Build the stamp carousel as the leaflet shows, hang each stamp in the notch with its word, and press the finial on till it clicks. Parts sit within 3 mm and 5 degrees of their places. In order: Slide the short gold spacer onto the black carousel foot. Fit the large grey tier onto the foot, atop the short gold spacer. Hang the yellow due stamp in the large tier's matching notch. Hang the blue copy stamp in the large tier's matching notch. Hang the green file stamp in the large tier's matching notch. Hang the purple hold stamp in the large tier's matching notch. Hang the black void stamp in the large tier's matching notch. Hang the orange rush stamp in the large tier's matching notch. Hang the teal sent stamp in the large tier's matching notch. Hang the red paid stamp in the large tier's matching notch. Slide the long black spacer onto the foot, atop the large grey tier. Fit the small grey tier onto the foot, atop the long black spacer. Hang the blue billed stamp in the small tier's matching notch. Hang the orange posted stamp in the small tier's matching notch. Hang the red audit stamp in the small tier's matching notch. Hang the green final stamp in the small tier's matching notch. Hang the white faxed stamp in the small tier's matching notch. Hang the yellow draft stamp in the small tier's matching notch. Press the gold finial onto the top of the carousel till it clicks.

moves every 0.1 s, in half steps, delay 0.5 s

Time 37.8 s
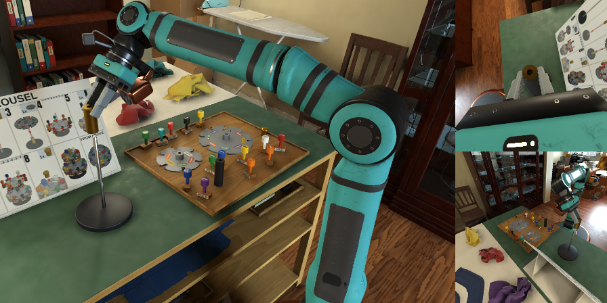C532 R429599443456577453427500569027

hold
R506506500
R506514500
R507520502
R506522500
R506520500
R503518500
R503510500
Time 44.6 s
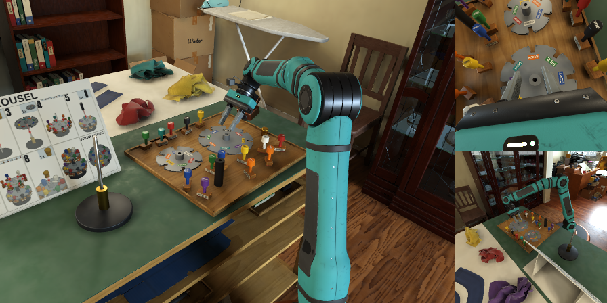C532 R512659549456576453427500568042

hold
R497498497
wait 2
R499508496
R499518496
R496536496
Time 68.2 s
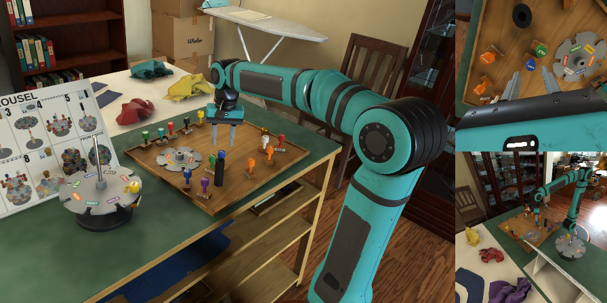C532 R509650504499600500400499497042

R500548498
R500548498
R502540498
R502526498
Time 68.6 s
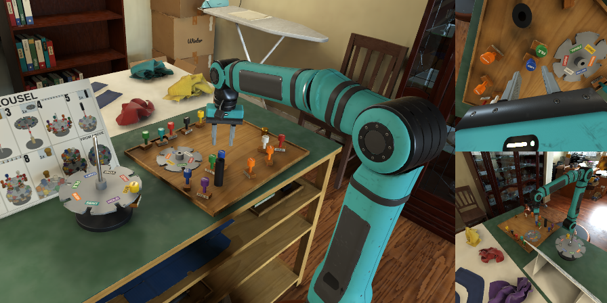C532 R509651504500600500400500497042

R502514498
hold
R500502500
hold
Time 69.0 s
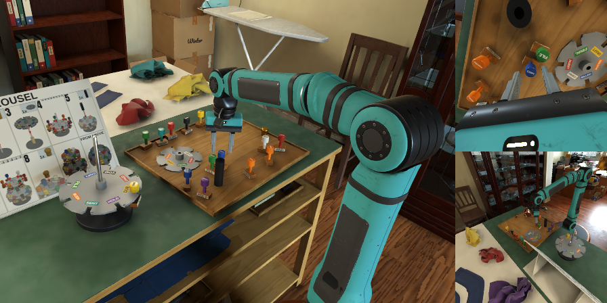C532 R508658504500600500400500497042

R500498500500500500460
R500498498500500500460
R500498498500500500460
R500498498500500500477
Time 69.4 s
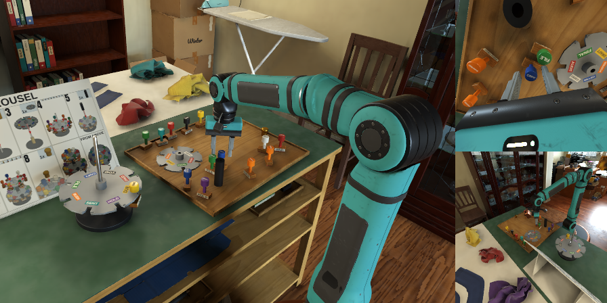C532 R509661504500600500400500497042

R502498498
hold
hold
hold
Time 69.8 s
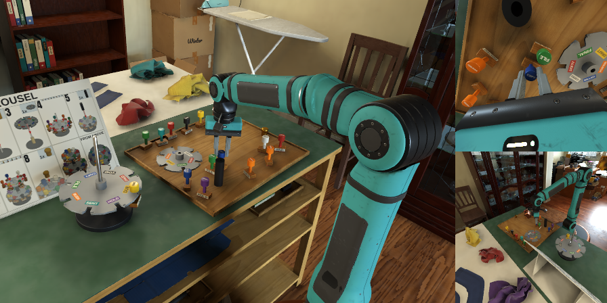C532 R508661504500600500400500497023

hold
hold
R500498498
hold
R498498496
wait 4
R502484498
R500464498
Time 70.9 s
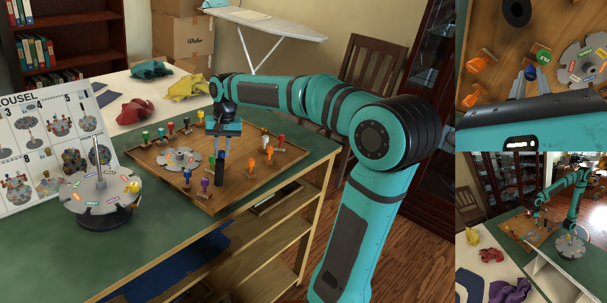C532 R508661504500600500400500497022

R498426498
R492394498500496500500
R468374491500488500500
R441376482500476500500
R399404469500462500500
R365440461500450500500
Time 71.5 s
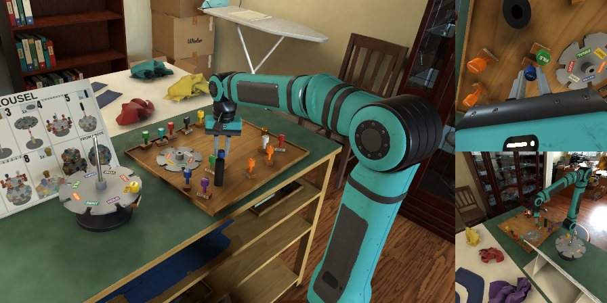C532 R508659504500600500400500497022

R340474455500442500500
R330496451500438502500
R326506448499436502500
R325510448499434502500
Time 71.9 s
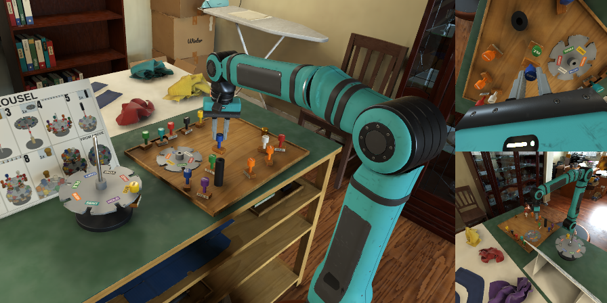C532 R505643503500600500400500492022

R325512449499434502500
R325512449499434502500
R324512449499436502500
R325512448499436502500
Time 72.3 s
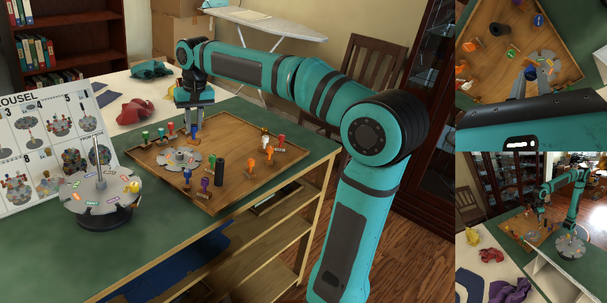C532 R483635497501600501407501464022

R326512446499436501500
R330512443498434501500
R346512430498434501500
R368512423498438501500
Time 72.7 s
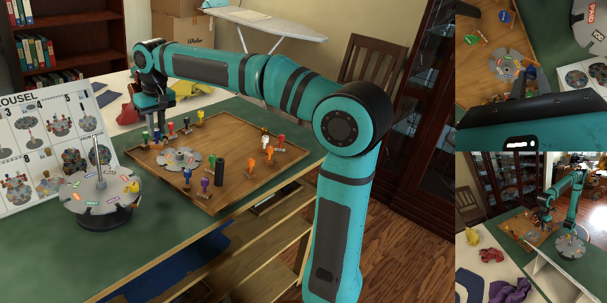C532 R455637489501600501425501434022

R409518422499450503500
R445526432499464503500
R475534453499478502500
R492540471
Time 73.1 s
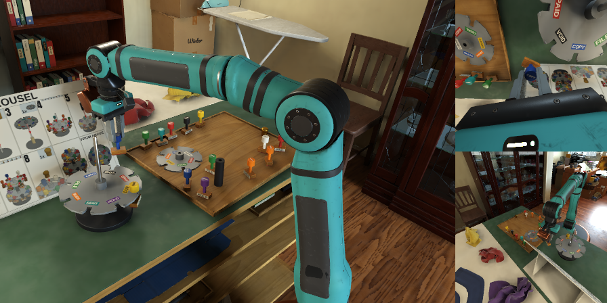C532 R428639481501600500451501413022

R498530488
R501518496500498500500
hold
hold
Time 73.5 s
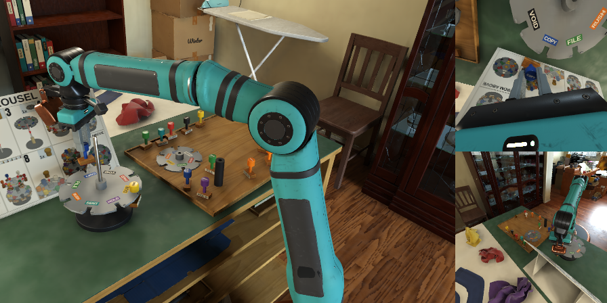C532 R411642470500600500479500402022

hold
hold
hold
R504496501
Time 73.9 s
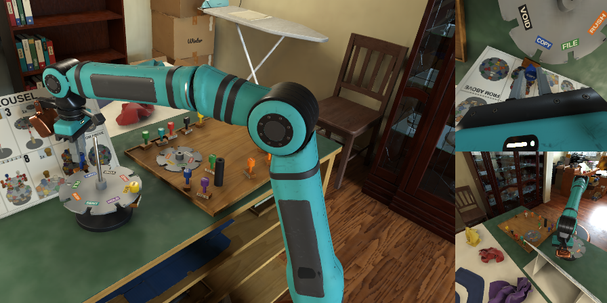C532 R409647466500600500484500401022

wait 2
R513502490
R521508480
R532510471
R535508466
R531510469
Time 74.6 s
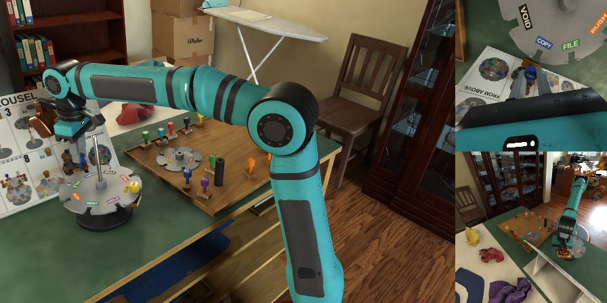C532 R409647466500600500484500401022

R524512476
R516510485
hold
hold
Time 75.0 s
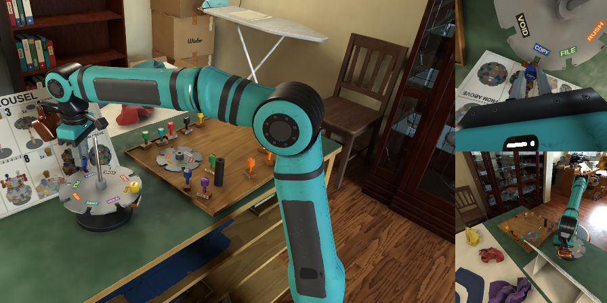C532 R412649464500600500484500401022

hold
hold
R502496500500498500520
hold
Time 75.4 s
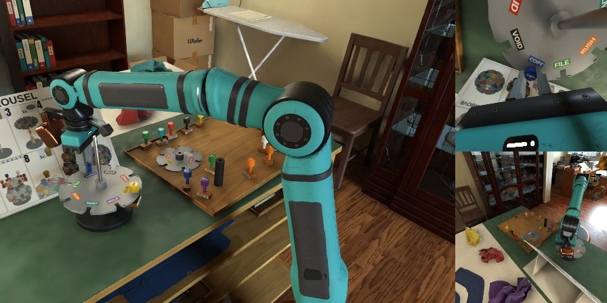C532 R416651460500600500484500401022

hold
hold
hold
hold
R504484499
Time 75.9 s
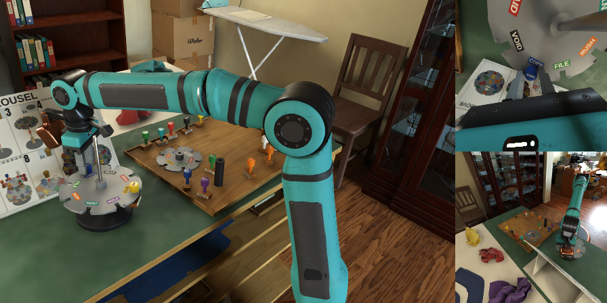C532 R416651460500600500484500401040

R506470501
R517448505
R534438513
R565448527500498500500
R597468540500496500500
R625492552500494500500
R644508560500492500500
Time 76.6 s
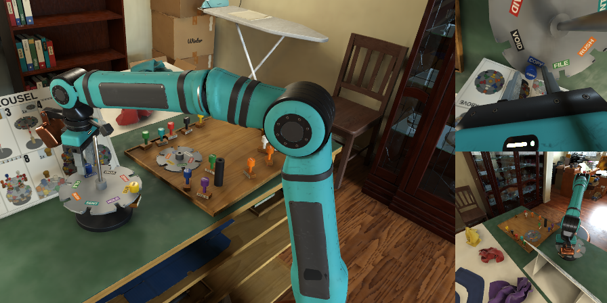C532 R416650460500600500485500401042

R652514564500492500500
R655516565500492500500
R656516565500492500500
R655516564502492500500
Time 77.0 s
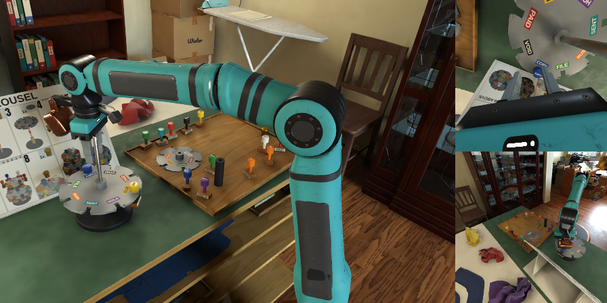C532 R423642463500600500486500401042

R657516566502492500500
R656516566502492500500
R657516565500492498500
R654518565500492498500
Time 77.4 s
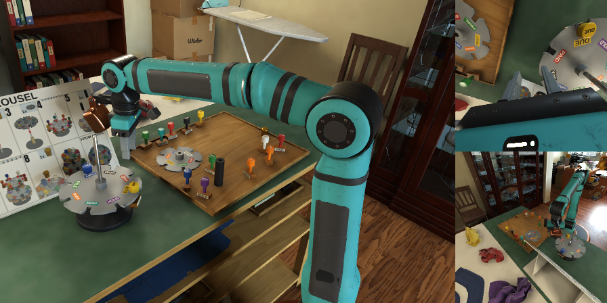C532 R446644473500600500490500401042

R645516559502492498500
R630514553502492498500
R601510541
R570506529
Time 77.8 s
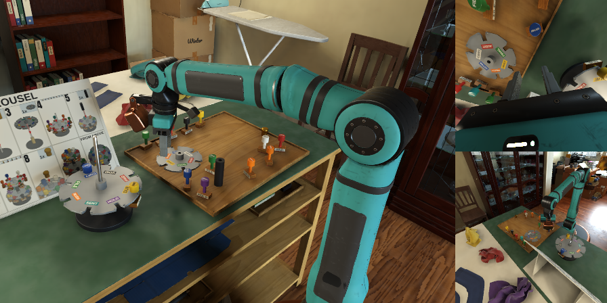C532 R470646483499600500494500400042

R540502516
hold
R508498502
hold
